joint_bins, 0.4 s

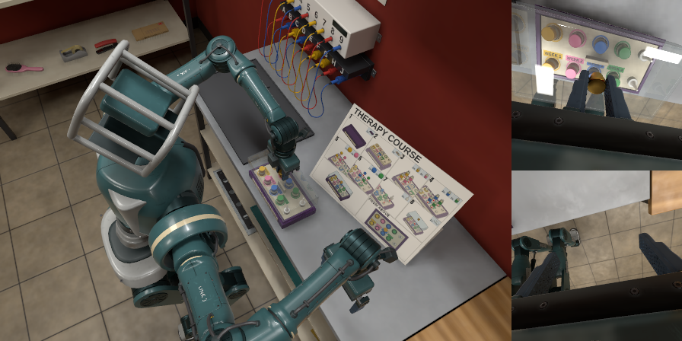R joints 18 117 -7 109 119 -93 14, 321 -452 1048, 0 0 -100, 0 -100 0, 110. L joints 109 5 -103 94 -73 78 -93, 396 -53 929, 3 0 -100, 2 -100 0, 23. Torso joints 319. Base. Camera 20 -622 1937, 25 50 -83, 89 -45 0

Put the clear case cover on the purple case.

128 128 128 128 128 128 128 255 125 127 122 136 116 119 138 30 128 128 128 128
